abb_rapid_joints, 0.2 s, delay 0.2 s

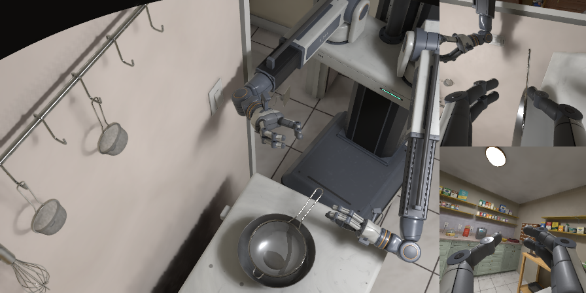R joints -1 92 114 113 -71 -21, 655 58 481, 29 88 38, 89 -40 24, 35, tips 0 -27 145, 12 25 146, -12 25 146. L joints 28 65 217 92 -107 -105, 615 207 140, 22 -96 16, -11 -18 -98, 45, tips 0 32 145, 12 -31 147, -12 -30 146. Torso joints 712. Camera 1260 458 1603, -36 -40 -85, -65 76 -8
T_ROB_R: MoveAbsJ [-1.4,91.9,113.7,113.0,-71.1,-21.1], vmax, fine, tool0;
T_ROB_R: g_MoveTo 34.9;
T_ROB_R: Set_thumb [0.0,-26.6,145.4];
T_ROB_R: Set_index [11.5,25.4,146.5];
T_ROB_R: Set_middle [-11.5,25.3,146.4];
T_ROB_L: MoveAbsJ [28.1,65.1,216.6,92.0,-107.2,-104.7], vmax, fine, tool0;
T_ROB_L: g_MoveTo 45.4;
T_ROB_L: Set_thumb [0.0,31.6,145.3];
T_ROB_L: Set_index [11.5,-31.1,146.6];
T_ROB_L: Set_middle [-11.5,-30.5,146.4];
Set_torso [711.7];

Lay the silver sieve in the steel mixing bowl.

T_ROB_R: g_MoveTo 35.8;
T_ROB_R: Set_thumb [0.0,-27.0,146.0];
T_ROB_R: Set_index [11.5,26.3,146.7];
T_ROB_R: Set_middle [-11.5,25.6,146.4];
T_ROB_L: MoveAbsJ [29.3,67.4,200.2,92.1,-108.7,-102.2], vmax, fine, tool0;
T_ROB_L: g_MoveTo 45.6;
T_ROB_L: Set_thumb [0.0,31.8,145.3];
T_ROB_L: Set_index [11.5,-31.4,146.5];
T_ROB_L: Set_middle [-11.5,-30.7,146.3];
